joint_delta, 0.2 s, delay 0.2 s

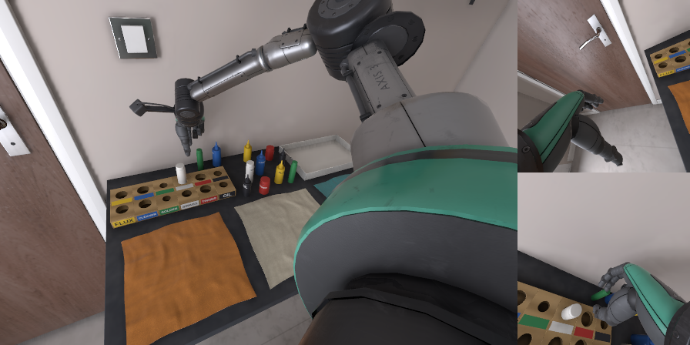R joints -48 135 26 88 73 -43 86, 611 -396 128, 3 -2 -100, 82 -57 4, 34, tips 15 22 124, 24 71 125, 6 72 125, -10 40 66, -22 40 59. L joints 73 39 -65 124 43 -98 71, 461 64 192, 0 0 -100, -100 0 0, 96, tips 15 12 123, 21 -106 124, 4 -106 125, -13 -107 122, -28 -104 102. Torso joints 258. Base. Head -50 35. Camera 104 -68 522, 45 -63 -63, -76 -64 8

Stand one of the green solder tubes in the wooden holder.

R460535521432538412608499t500501500i500500500m500500500r500500500l501500499
